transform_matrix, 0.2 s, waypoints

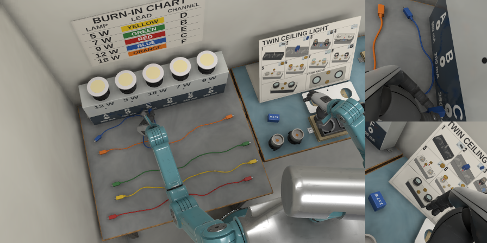R 443 -271 154, -8 0 -100, 100 0 -8, 96, tips 15 -12 123, 21 106 124, 4 106 125. L 644 332 52, 78 -41 -47, 5 -71 71, 2, tips 17 -34 124, 16 -58 126, 6 -45 63. Base. Camera 63 342 1445, 35 -9 -93, -27 -96 -1
right matrix: 0.000 0.997 -0.076 0.443 1.000 0.000 0.003 -0.271 0.003 -0.076 -0.997 0.154; gripper: 0.096; thumb: 0.015 -0.012 0.123; index: 0.021 0.106 0.124; middle: 0.004 0.106 0.125
left matrix: 0.619 0.052 0.784 0.644 0.578 -0.706 -0.410 0.332 0.532 0.706 -0.467 0.052; gripper: 0.002; thumb: 0.017 -0.034 0.124; index: 0.016 -0.058 0.126; middle: 0.006 -0.045 0.063
base: 0.000 0.000 0.000

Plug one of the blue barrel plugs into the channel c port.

right matrix: 0.000 0.997 -0.076 0.443 1.000 0.000 0.003 -0.271 0.003 -0.076 -0.997 0.153
left matrix: 0.618 0.052 0.784 0.648 0.578 -0.707 -0.409 0.332 0.533 0.706 -0.467 0.052; gripper: 0.000; thumb: 0.018 -0.047 0.120; index: 0.018 -0.044 0.121
